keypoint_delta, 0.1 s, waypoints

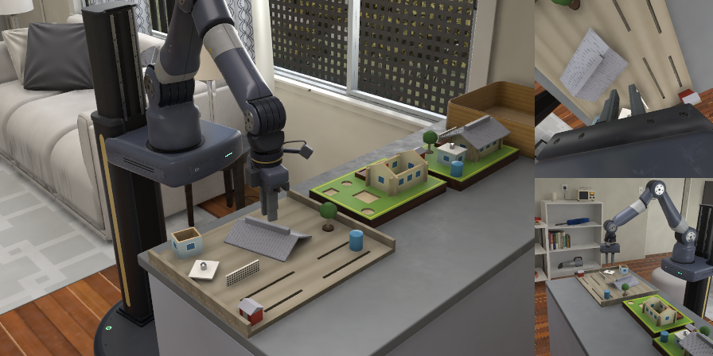R -19 684 1210, 1 100 1, 43 1 -90, 20. Base. Camera 822, -2 44 90, 100 3 0

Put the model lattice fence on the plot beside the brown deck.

R449545449491500494507500504 B500500500
